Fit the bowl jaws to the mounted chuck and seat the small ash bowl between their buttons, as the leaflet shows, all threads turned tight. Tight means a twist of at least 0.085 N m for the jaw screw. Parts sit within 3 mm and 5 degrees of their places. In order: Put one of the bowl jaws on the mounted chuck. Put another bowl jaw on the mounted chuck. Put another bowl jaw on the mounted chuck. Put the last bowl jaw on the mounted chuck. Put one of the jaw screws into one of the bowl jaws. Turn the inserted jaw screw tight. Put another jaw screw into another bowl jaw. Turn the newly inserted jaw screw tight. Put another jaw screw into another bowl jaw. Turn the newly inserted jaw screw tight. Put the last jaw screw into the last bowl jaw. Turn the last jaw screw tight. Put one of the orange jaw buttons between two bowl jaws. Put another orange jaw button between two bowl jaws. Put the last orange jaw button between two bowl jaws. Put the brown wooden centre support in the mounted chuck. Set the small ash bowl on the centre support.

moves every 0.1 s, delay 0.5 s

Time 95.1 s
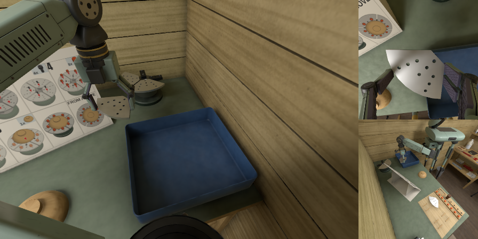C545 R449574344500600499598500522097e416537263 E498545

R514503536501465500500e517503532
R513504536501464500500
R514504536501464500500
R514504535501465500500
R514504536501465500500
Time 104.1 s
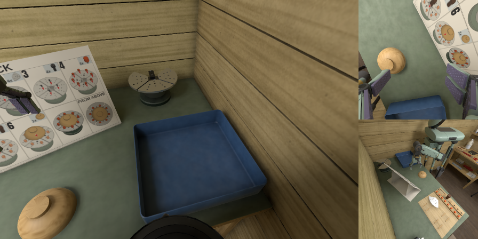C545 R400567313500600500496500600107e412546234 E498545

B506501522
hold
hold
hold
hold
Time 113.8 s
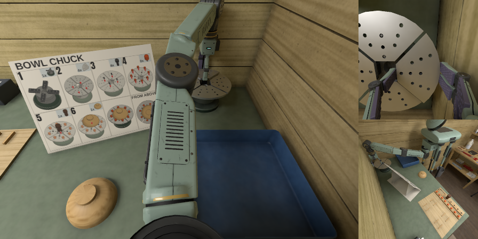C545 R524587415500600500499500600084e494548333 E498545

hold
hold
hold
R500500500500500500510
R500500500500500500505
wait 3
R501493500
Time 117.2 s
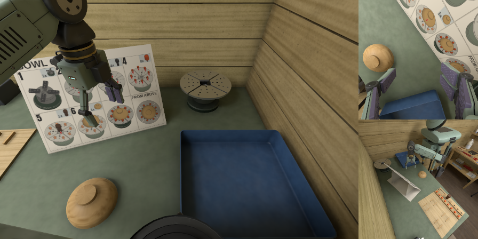C545 R444569330500600501533499594089e413541254 E498545

R489507493
hold
R500500499
hold
R500500500
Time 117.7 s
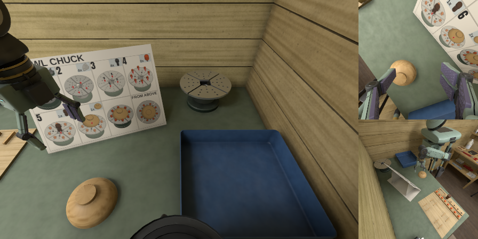C545 R423571314500600500542500591089e414541231 E498545

B500502501
B501507504
B502515508
B502523511
B502529514
B503534517
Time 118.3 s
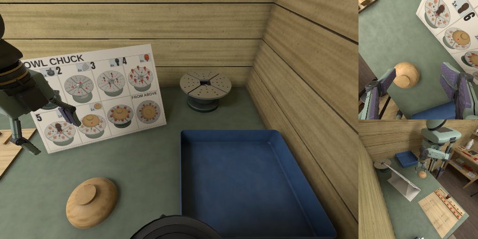C545 R421572313500600500542501591089e413542229 E498545

B503537519
B504538520
B503537519
B503536518
B503533517
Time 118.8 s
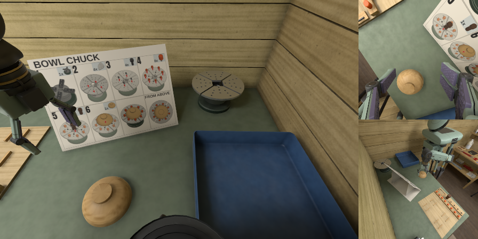C545 R421572313500600499542501591089e413542229 E498545

B503528515
B502521511
B501513507
B500506503
hold
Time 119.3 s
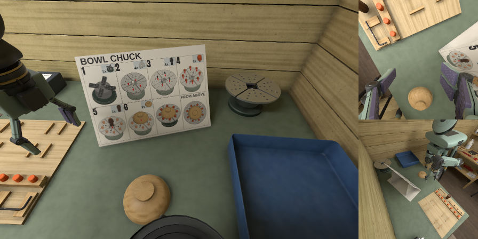C545 R421572313500600500542500591089e413543229 E498545

hold
hold
hold
R491502498500500500460e503495495
R479505496500499500460e506491490
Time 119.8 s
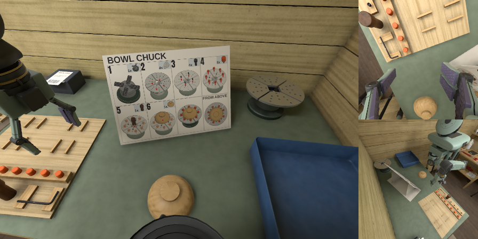C545 R421572313500600500542500591089e414543229 E498545

R464509493500499500460e503499489
R453512492500499500460
R446514491500498500460
R442515490500498500460
R440516489500498501467
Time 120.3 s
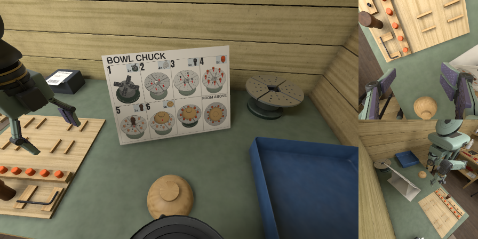C545 R419572313500600499542501591088e414542228 E498545

R440518489501498501500e499501501
R441517490501498501500e500498504
R439517489500498502500
R442518490500498502500
R441519490500498501500
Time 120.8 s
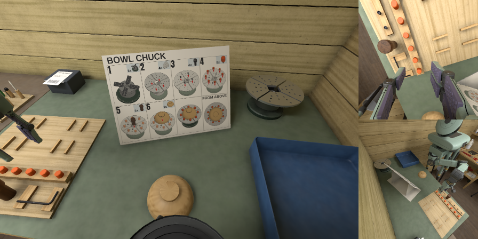C545 R394579308501600499540500592048e413545225 E498545

R442520490500498501500
R445521491
R451521492500499502500
R460519493500499502500
R473516496500499502500
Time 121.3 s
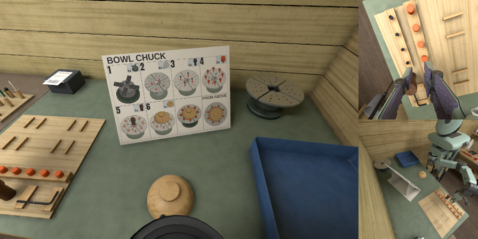C545 R362588302501600500536500593024e411548230 E498545

R485513499
R493508500
R497503500
R499501500
hold
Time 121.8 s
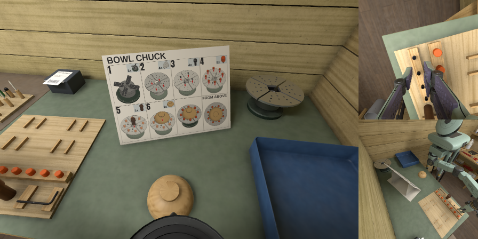C545 R335599297501600500534500594024e408555247 E498545

hold
hold
R501504501
R501507501500500500493
R501509501
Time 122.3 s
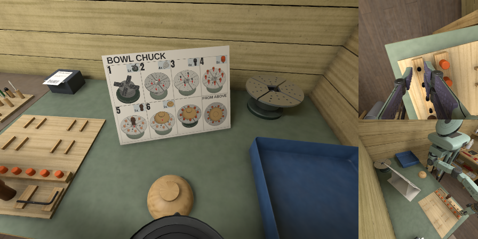C545 R331602297500600500533500594024e407557251 E498545

R500508500
R500506500
R500503500500499500483
hold
R500500500500500500500
hold
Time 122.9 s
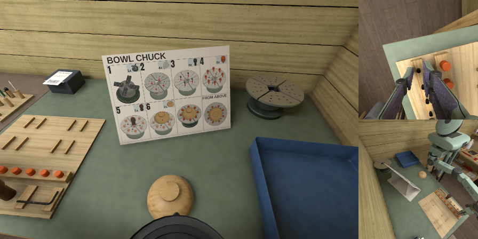C545 R331605297500600500533500594017e407558250 E498545

hold
hold
R500498500
R500492500
R500485500
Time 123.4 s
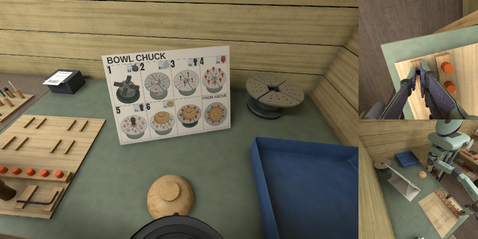C545 R331607297500600500533500595007e407559249 E498545

R500481500
R502482501
R513483504500499500500
R527485507
R542485510500498500500
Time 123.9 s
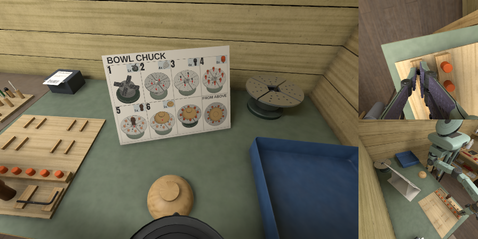C545 R331605297500600500533500595006e407559250 E498545

R555485514500497499500
R563486516500496499500
R564488517500496498500
R565489518501496498500
R566489518501496498500
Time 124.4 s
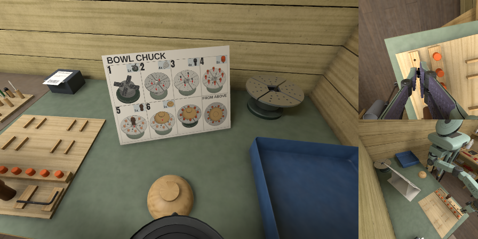C545 R337596299499600500532501595006e408554246 E498545

R565489517500497498500
R566490518500497498500
R567490520500496499500e503490504
R566491519500496499500
R565492519500496498500e499495515
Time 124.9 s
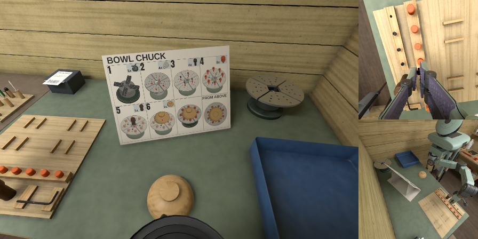C545 R370589308499600500525500597006e412547229 E498545

R567491520500496498500e496500521
R566492520500496499500e498496526
R565492520500497499500e497500533
R565492520500497499500e499497537
R566493520500496499500e500498543
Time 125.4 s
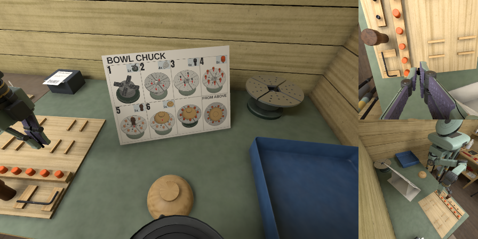C545 R404584317499600500519500598006e414541229 E498545

R565493520500496499500e503497547
R566493521500497499500e506499552
R565494521500496499500e512496555
R565494521500496499500e519488552
R564494521500497499500e525482548
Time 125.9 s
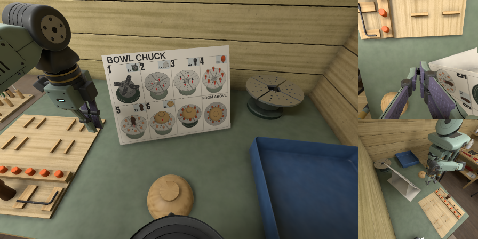C545 R440579328499600500512500599006e413539244 E498545

R564494522501497500500e528493555
R566495523501496500500e532496555
R566496524501496499500e539490550
R563495523e541497549
R563496523501500499500e544504549
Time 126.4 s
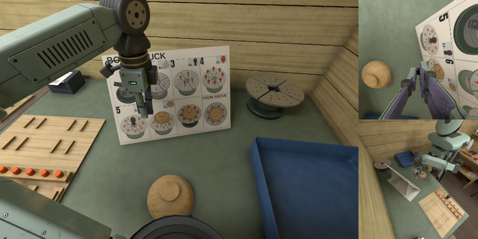C545 R475576339500600499505501600006e419535272 E498545

R563498525501502499500e548501543
R563498526501504500500e553497537
R562498526501503500500e556498532
R562500527
R563501530501499499500
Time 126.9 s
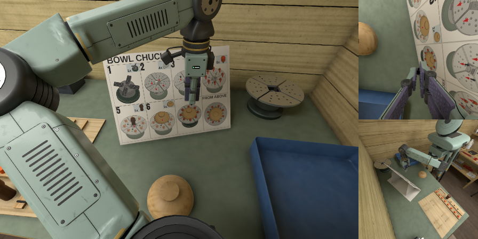C545 R510573351499600499500501600005e438531300 E498545

R561502531502497499500
R558504533502494499500
R553507534502491500500
R543509533501490500500
R532511531502491499500
